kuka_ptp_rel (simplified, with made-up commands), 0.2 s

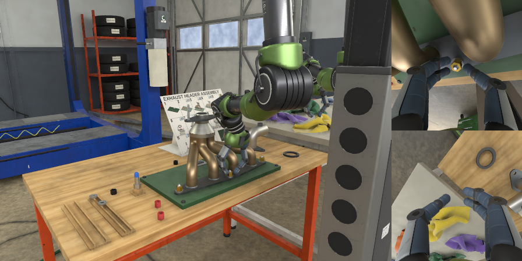R joints 31 -13 115 -41 -105 -91, 288 -431 182, 0 -1 -100, 64 77 0, 23, tips 0 -21 145, 12 19 146, -12 20 147. L joints -22 -21 101 28 -82 85, 287 114 51, 7 19 -98, -37 -91 -21, 23, tips 0 21 146, 12 -20 147, -12 -19 146. Torso joints 740. Base. Camera -403 813 453, 76 -60 -25, -62 -78 -1

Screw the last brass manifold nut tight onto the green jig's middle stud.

L: PTP_REL {A1 -0.36, A2 -0.24, A3 -0.33, A4 -0.63, A5 4.79, A6 8.40}
L: GRIP(23.5)
